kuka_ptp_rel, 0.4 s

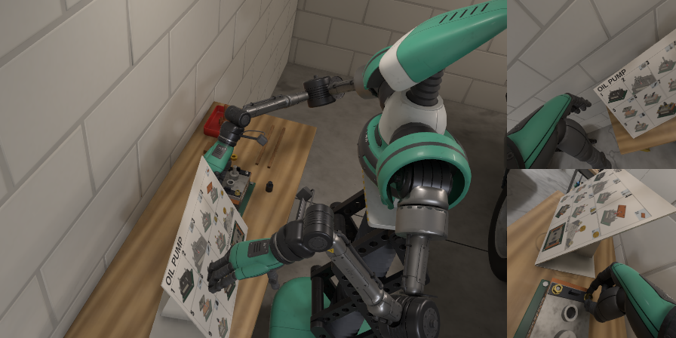R joints 45 34 -55 93 65 -60 -21, 486 -48 85, 0 -1 -100, 45 89 0, 0, tips 13 36 123, 17 58 124, 6 43 66, -10 41 58, -22 41 53. L joints 2 57 41 118 66 -101 4, 373 465 342, 0 0 -100, -100 0 0, 96, tips 15 12 123, 21 -106 124, 4 -106 125, -13 -107 122, -28 -104 102. Torso joints 370. Base. Camera 390 1023 1132, 0 -74 -67, -99 -9 11

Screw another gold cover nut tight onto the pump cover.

R: PTP_REL {A1 -1.24, A2 0.53, A3 0.00, A4 2.79, A5 -6.29, A6 0.55, A7 9.98}
R: GRIP(2.0)
R: SET_thumb({thumb_x -2.3, thumb_y -15.2, thumb_z 5.0})
R: SET_index({index_x -1.3, index_y 11.8, index_z 4.1})
R: SET_middle({middle_x 0.1, middle_y 0.1, middle_z 1.9})
R: SET_ring({ring_x 0.1, ring_y -0.2, ring_z 1.7})
L: PTP_REL {A1 -0.04, A2 -0.06, A3 0.13, A4 0.12, A5 0.01, A6 -0.08, A7 0.01}
